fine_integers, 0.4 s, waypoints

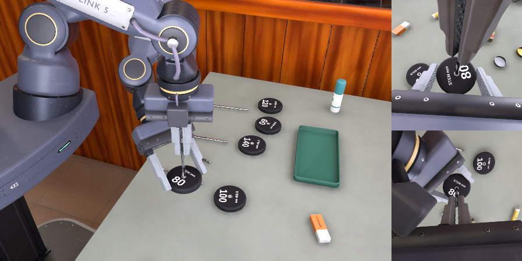R 478 80 181, 0 0 -100, 91 42 0, 5. L 478 80 106, 67 -36 -65, -47 -88 0, 69. Camera 765 -372 628, -39 69 -61, 88 48 -2
47841,8028,18076,-16960,-26426,22,459,47825,8035,10593,25936,-6538,12033,6937

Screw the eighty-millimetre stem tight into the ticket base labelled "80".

47878,8007,18166,-25882,-17851,52,1959,47814,7996,10650,25926,-6540,12044,5930
